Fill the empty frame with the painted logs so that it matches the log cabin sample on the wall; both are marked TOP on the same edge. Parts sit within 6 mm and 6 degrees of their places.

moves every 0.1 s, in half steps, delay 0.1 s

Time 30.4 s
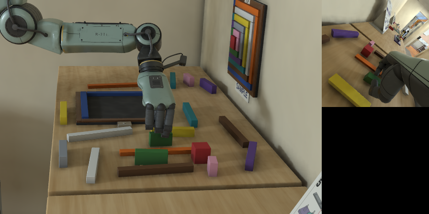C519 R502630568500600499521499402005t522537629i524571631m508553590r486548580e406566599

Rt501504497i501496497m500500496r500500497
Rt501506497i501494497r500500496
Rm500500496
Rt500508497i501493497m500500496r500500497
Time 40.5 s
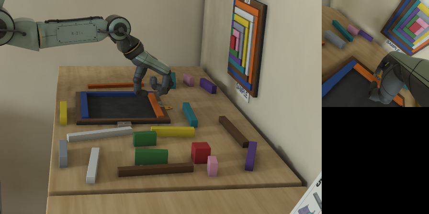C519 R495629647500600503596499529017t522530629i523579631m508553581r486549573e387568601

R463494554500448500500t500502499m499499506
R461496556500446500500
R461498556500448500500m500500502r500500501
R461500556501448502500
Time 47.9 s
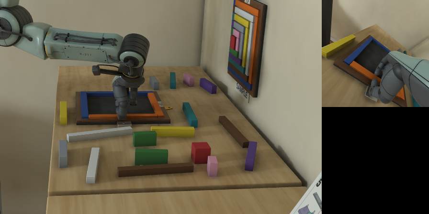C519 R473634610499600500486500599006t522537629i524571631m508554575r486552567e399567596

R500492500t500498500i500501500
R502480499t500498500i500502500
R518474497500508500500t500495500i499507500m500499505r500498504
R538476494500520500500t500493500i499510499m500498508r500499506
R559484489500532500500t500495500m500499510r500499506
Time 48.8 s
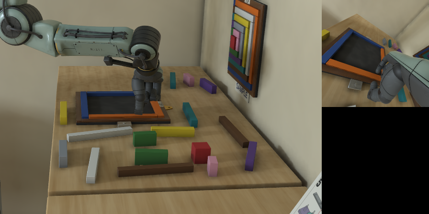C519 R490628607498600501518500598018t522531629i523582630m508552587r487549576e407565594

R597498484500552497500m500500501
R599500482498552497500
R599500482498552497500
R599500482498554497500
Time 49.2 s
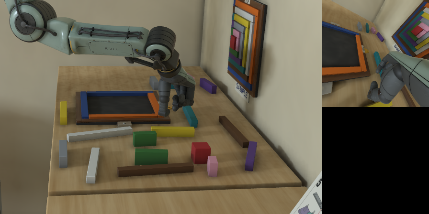C519 R512627603498600501555500584017t522531629i523582631m508553589r486548579e417562592

R597500484498554497500
R597500484499552496500
R597500484499552496500
R588500485498548497500
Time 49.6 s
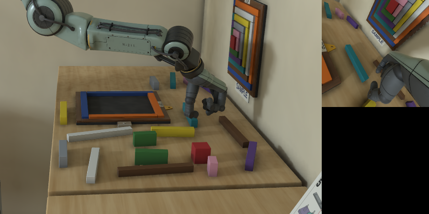C519 R534628600499600501583501555017t522531629i523582631m508553589r486548579e428557591

R575502487498540497500
R557504490498530497500
R538504494499522498500
R518502497
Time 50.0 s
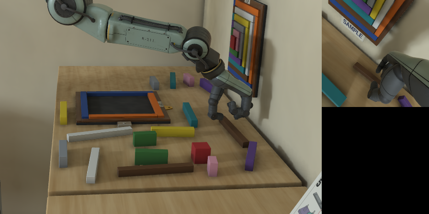C519 R551628597499600501596501527017t522531629i523582631m508553589r486548579e441549592

R504500499
hold
R500500500499500498500
R500502500t500502500i500498500
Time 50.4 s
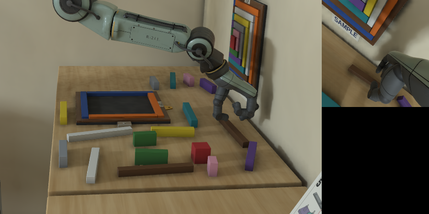C519 R553628597499600501597500523017t522531629i523582631m508553589r486548579e443548593

R502512499499502498500t500505500i500495500
R500522497
R500522497i501495500
R499518498i501495500
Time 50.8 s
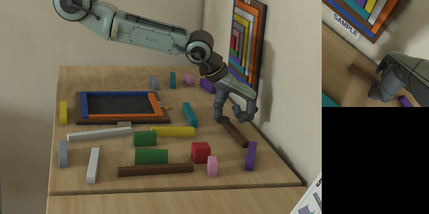C519 R554631596500600500598500522012t522535629i523578631m508553589r486548579e443547593

R500514500t500501500i501495500
R500508500t500502500i500495500
R500502500t500503500i500495500
Rt500503500i500495500
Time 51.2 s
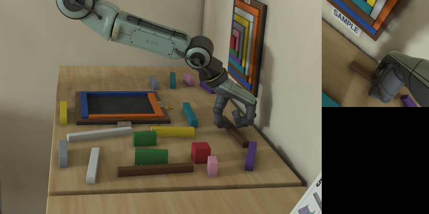C519 R554634596500600500598500522007t522537629i524572631m508553589r486548579e445546593

Rt500499500i500499500
Rt501501499i501497498m500500499
Rt501504498i501495497m500500496r500500497
Rt501507497i501494497r500500496
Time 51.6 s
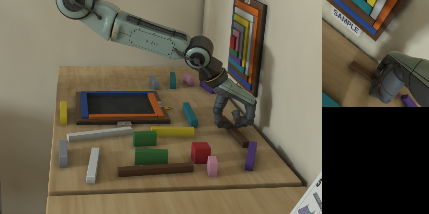C519 R554634596500600500598500522006t522537629i524570631m508553589r486548579e445546593

Rm500500496
Rt500508497i501493497m500500496r500500497
Rm500500496r500500497
R500500500t501508497m500500496r500500497
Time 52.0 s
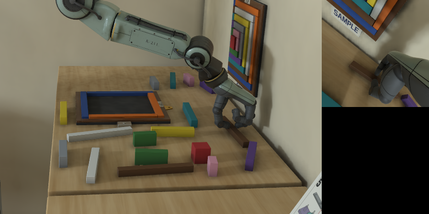C519 R554634596500600500598500522005t522537629i524570631m508553583r487548575e445546593

R500492500m500500496r500501497
R498484501r500501497
R489470505m500500497r500501497
R474460512
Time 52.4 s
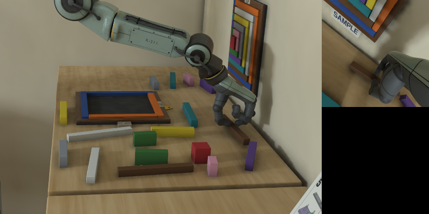C519 R553632596500600500598500522005t522537629i524570631m508553579r486549571e444547593

R455464520497502500500m500501497r500501498
R438476530
R423484537
R410492543500502500500r500502499
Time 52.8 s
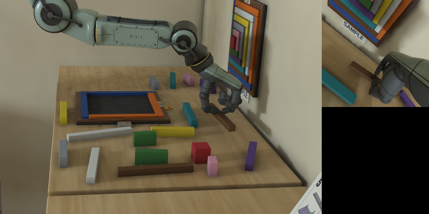C519 R542625601501600499598499521006t522537629i524570631m508554576r486550568e430556596

R398498550
R390502553500502503500
R389502554500502503500
R389502554500502500500
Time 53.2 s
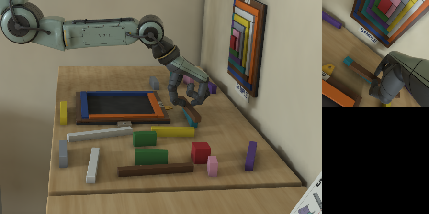C519 R519624612501600498598499519006t522537629i524570631m508554575r486552567e407565599

R387504556501502502500
R387504553500502503500
R387502553
R386502551501502502500
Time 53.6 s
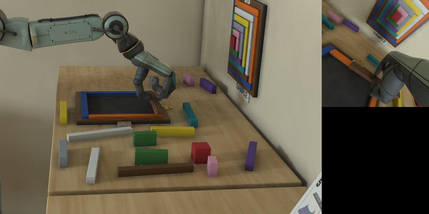C519 R497624622501600498598499517006t522537629i524570631m508554575r486552567e383568599

R385504547501502502500
R382506542
R384506535500502500500
R396506524
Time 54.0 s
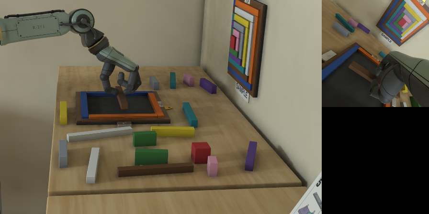C519 R468625633502600497599499516006t522537629i524570631m508554575r486552567e363566591

R411508513
R432508502
R458506496
R480504497
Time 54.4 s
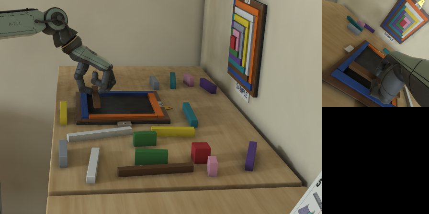C519 R452626635502600497599498515006t522537629i524570631m508554575r486552567e352562577

R494502499500500503500
hold
R501500502
hold
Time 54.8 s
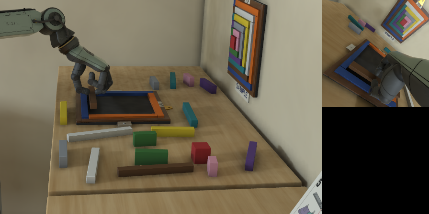C519 R449626635501600497599499515006t522537629i524570631m508554575r486552567e351561576

hold
R499506498502500503500
R497512500504500505500
R498514501504500502500
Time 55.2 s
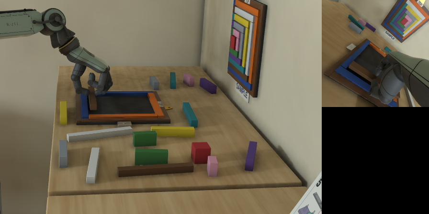C519 R449627635499600498599501515006t522537629i524570631m508554575r486552567e351561576

R500512500
R498508501
R498504504
R497504502501500502500
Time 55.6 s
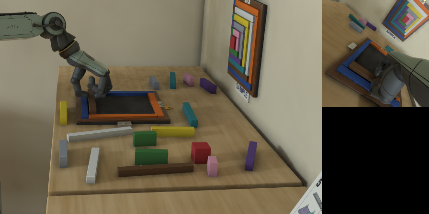C519 R449629635499600499599501515006t522537629i524570631m508554575r486552567e351561577

R496506501504500502500
R497510500
R496514498503500500500
R497512500
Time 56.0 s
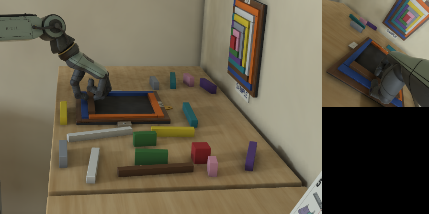C519 R448631635498600501599502515006t522537629i524570631m508554575r486552567e350561577

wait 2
Rt501505498i501495498
R497504500t500501500i500499500
Rt500499500i500501500
R497502500
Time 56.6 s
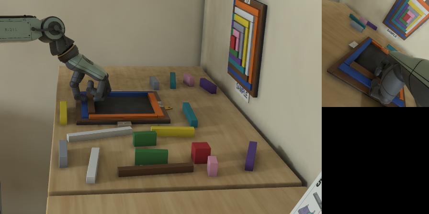C519 R448632635498600502599501515006t522537629i524571631m508554575r486552567e350561577

R499492498t500498500i500501500
R502482499t500498500i500501500
R505476494500508500500t500496500i499504500
R512476486500518500500t500493500i499509499m500499505r500498504
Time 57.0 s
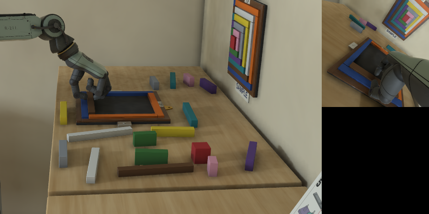C519 R448630635498600502599502514009t522535629i524572631m508554575r486552567e349560577

R521482475499530498500i499509499m500499507r500497508
R528490467497540500500t500497500m500500507r500497508
R532492459497546500500t501501500m500500507r500499506
R537494453497550500500m500500507r500499505
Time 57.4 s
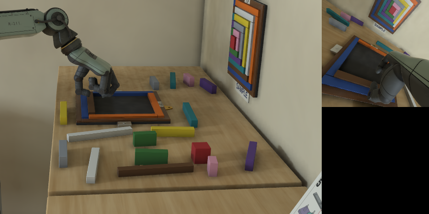C519 R453626629499600502599501489019t522529629i523581630m508553583r487549575e351561578

R541496448499552498500t500501500
R543498444497552500500m500500503
R547498439497552500500
R552498432497552500500
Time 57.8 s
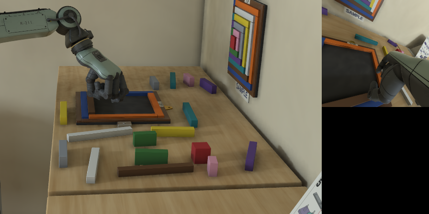C519 R462625617500600502588501452017t522531629i523582630m508553589r487548579e357564585

R556498424497552500500
R560500416496550501500
R561500408496548501500
R564500401497546500500
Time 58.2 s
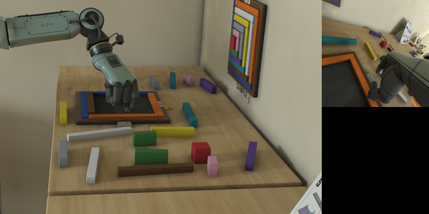C519 R475625600500600502563501422017t522531629i523582630m508553589r487548579e368567594

R566498397497540500500
R565498396496534501500
R561500393496528501500
R559498395497524500500
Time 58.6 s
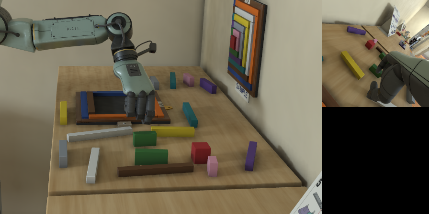C519 R489625577500600501538501407017t522531629i523582630m508553589r487548579e385568599

R558498393497518500500
R558498393497514500500
R558500393497508500500
R556500394496506498500
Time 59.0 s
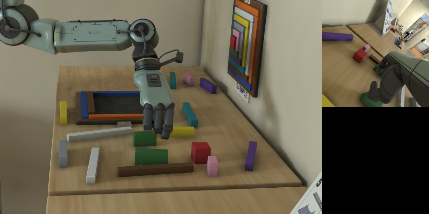C519 R501625557500600501526501404017t522531629i523582630m508553589r487548579e403566596

R550504402
R543506416
R532510439
R520510460499500498500
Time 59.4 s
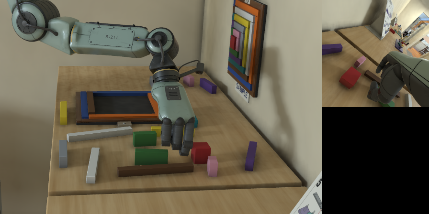C519 R513626534500600500524500403017t522531629i523582630m508553589r487548579e418561588

R510508480
hold
hold
hold
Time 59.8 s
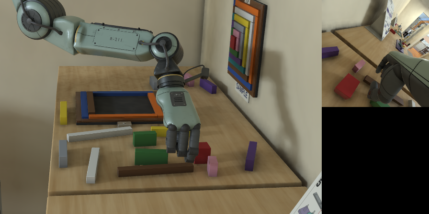C519 R515628530500600500524500403017t522531629i523582630m508553589r487548579e422559586

R494514499t500502500i500499500
R490528497t500505500i500495501
R493528498
R499520498i501495500
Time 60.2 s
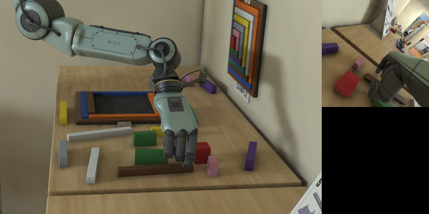C519 R514632530500600500524500403013t522534629i523579631m508553589r487548579e422559586

R500512500t500502500i501494500
R500506500i501494500
R500504500t500502500i500495500
Rt500503500i500494500
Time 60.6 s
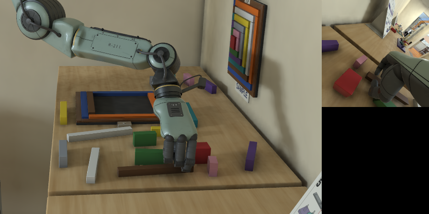C519 R514634530500600500524500403007t522536629i524572631m508553589r487548579e422559585

Rt500501500i501494500
Rt500500499i500498499
Rt501503498i501497497m500500498r500501498
Rm500500496r500500497
Rt501506498i501495498r500500496
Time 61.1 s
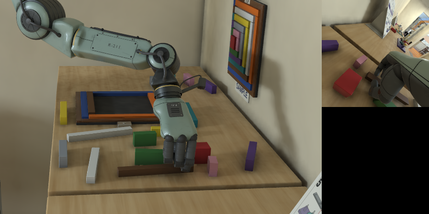C519 R514634530500600500524500403006t522536629i524570631m508553589r487548579e422559585

Rt500506498i501494498m500500496r500500496
Rt500507497m500500496
Ri501493497m500500496r500500497
R499498491t500508497m500500496r500501497
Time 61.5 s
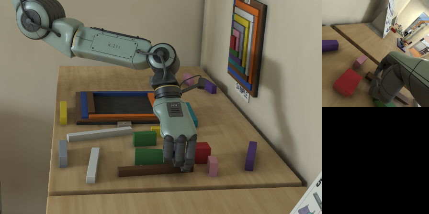C519 R514634530500600500524500403006t522537629i524570631m508553584r487549574e422559585

R497498482
R496498474t501508497i501492496m500500496r500501497
R496498471
R497500475m500501497r500501497
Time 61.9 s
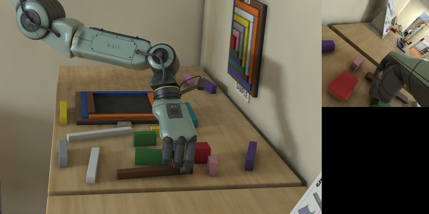C519 R513634527500600500524500403005t522537629i524570632m508553579r486550571e422559584

R497502482
hold
hold
hold
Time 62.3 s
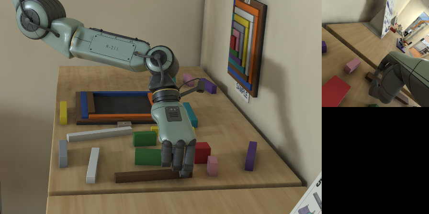C519 R513634523500600500524500403006t522537629i524570632m508554576r486551568e423558582

Rt501504498i501496498
R500502500t501500500i500499500
R500500500t500499500i500501500
R500498500
R500490500t500498500i500502500
R500478500t500497500i499505500m500499503r500499503
R494468499t500495500i499508499m500499507r500499506
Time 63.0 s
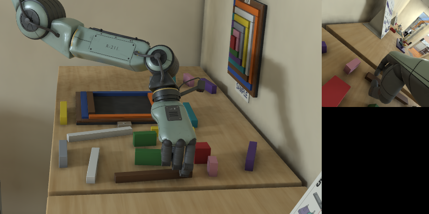C519 R513633523500600500524500403008t522535629i524571632m508554576r486551568e423558583

R485464496503500498500i499507499m500500507r500498508
R460476490511498492500t500499499m500500507r500499507
R438492483518498487500t500502500m500500506r500499505
R445508486515498487500t500503500m500499505r500500503
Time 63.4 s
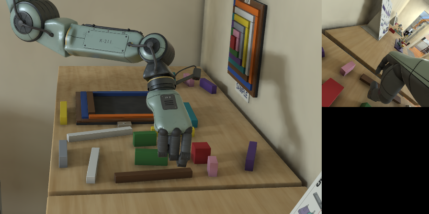C519 R509627522503600503524502403016t522531629i523579631m508553584r487549576e417561583

R466518490508500491500t500502500r500500502
R485532496505500496500m500500502
R496540501
R500528500
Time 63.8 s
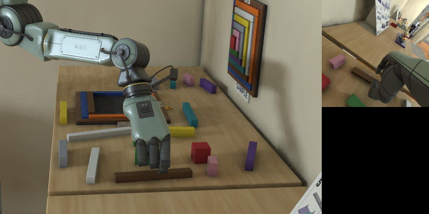C519 R500630520510599512526509404013t522534629i523579631m508552589r487548579e408564584

R499510498
R499502498
hold
hold
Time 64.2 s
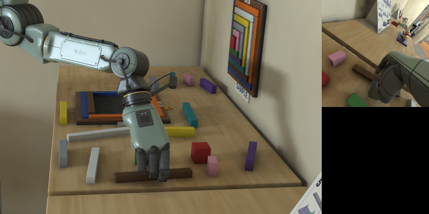C519 R500634520510599512526509404013t522534629i523579631m508552590r487549579e409564584

hold
Rt500503500i500496500
Rt500504500i501495500
Rt500504500i501495500
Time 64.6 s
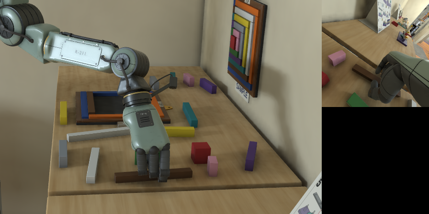C519 R500634520510599512526509404013t522534629i523579631m508552590r487549579e409564584

Rt500503500i501495500
Ri500495500
Rt500502500i500495500
Rt500498499i500499499
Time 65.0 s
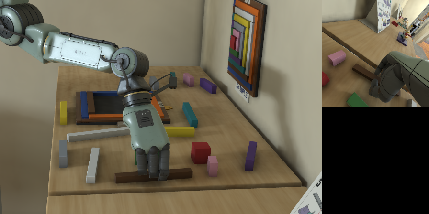C519 R500634520510599512526509404005t522538629i524572631m508552590r487549579e409564584

Rt501501498i501497498m500500498r500500499
Rt501504497i501496497m500499496r500500496
Rt501506497i501495497
R500496500t501507498i501494498m500500496r500500496
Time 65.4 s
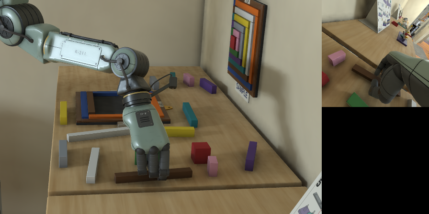C519 R500634520510599512525509404006t522537628i524571630m508552589r487549579e409564584

R500488500m500500496r500500497
R499474506t500507497m500500496r500500497
R498456511i501493497m500500496r500501497
R493450535
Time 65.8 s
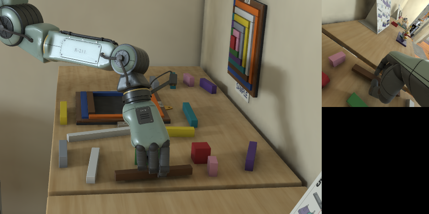C519 R500631520510599512525509404005t523537629i525571631m508552583r487549573e408564584

R486458572500502500500t501507497m500500496r500501497
R481474603
R477486618501502502500m500501497r500501497
R475494625501502502500
